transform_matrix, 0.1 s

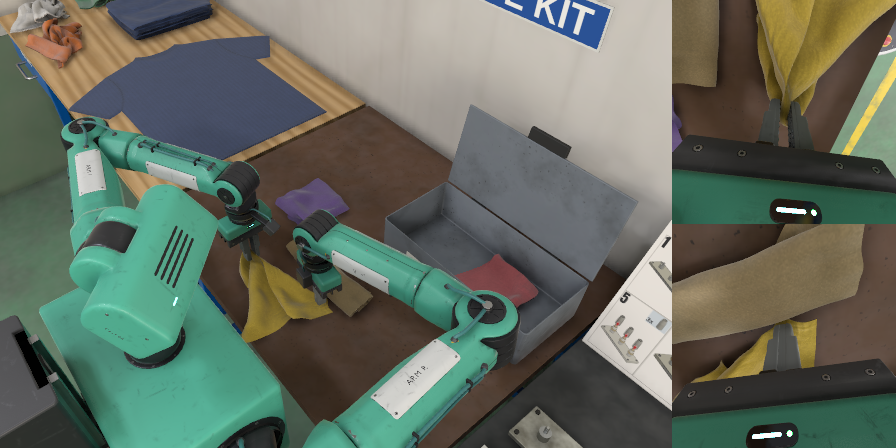R 420 138 14, -1 0 -100, -14 -99 0, 0. L 358 311 59, 1 0 -100, -100 1 -1, 11. Base. Camera -7 -480 1012, 43 55 -71, 78 -63 -2
right matrix: 0.990 -0.138 -0.006 0.420 -0.138 -0.990 0.004 0.138 -0.007 -0.003 -1.000 0.014; gripper: 0.000
left matrix: -0.012 -1.000 0.010 0.358 -1.000 0.012 -0.004 0.311 0.003 -0.010 -1.000 0.059; gripper: 0.011
base: 0.000 0.000 0.000

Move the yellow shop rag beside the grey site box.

right matrix: 0.990 -0.138 -0.008 0.420 -0.138 -0.990 -0.001 0.139 -0.008 0.002 -1.000 0.011
left matrix: -0.012 -1.000 0.011 0.358 -1.000 0.012 -0.002 0.311 0.002 -0.011 -1.000 0.059; gripper: 0.007
